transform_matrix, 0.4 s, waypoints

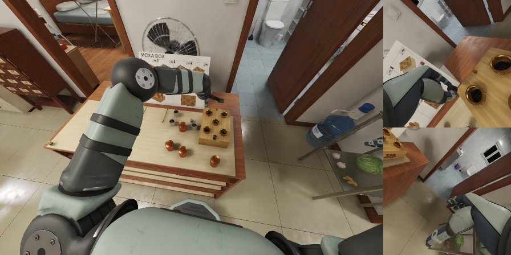R 345 -461 287, 1 0 -100, 100 -4 1, 81, tips 13 -10 103, 18 89 104, 3 90 105, -11 90 102. L 643 30 122, 1 0 -100, -100 6 -1, 5, tips 12 -27 105, 13 -53 105, 6 -37 57, -9 -35 51. Base. Head 11 54. Camera 126 12 614, 57 11 -81, 19 -98 0
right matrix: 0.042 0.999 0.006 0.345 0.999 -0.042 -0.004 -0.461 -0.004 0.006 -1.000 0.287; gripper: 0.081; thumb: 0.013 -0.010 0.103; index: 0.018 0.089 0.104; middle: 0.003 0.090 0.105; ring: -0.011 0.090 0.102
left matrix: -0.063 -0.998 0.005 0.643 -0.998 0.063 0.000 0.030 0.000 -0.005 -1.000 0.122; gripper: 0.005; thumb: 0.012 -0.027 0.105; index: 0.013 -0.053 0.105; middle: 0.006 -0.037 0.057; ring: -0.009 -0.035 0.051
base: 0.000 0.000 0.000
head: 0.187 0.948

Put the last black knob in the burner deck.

left matrix: -0.220 -0.976 0.007 0.648 -0.976 0.220 -0.003 -0.034 0.001 -0.008 -1.000 0.122; gripper: 0.000; thumb: 0.013 -0.033 0.103; index: 0.014 -0.048 0.104
